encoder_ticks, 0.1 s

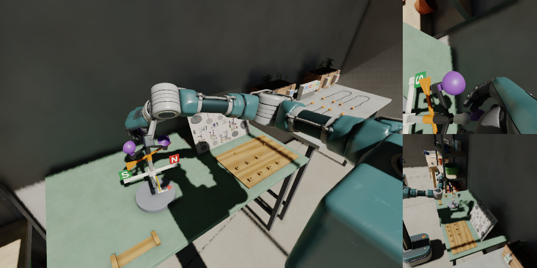R joints 80 11 -76 89 38 -78 22, 628 116 314, 37 -29 -88, 70 71 7, 34, tips 15 22 125, 24 71 126, 6 71 126, -10 41 61, -22 39 55. Torso joints 732. Base. Camera 88 270 683, 67 -49 -56, -58 -81 2
2962,2171,1188,3066,2478,1161,2304,34,15,22,125,24,71,126,6,71,126,-10,41,61,-22,39,55,732,0,0,2048

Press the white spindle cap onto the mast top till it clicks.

2962,2171,1188,3066,2478,1161,2304,34,15,22,125,24,71,126,6,71,126,-10,41,64,-22,40,58,732,0,0,2048
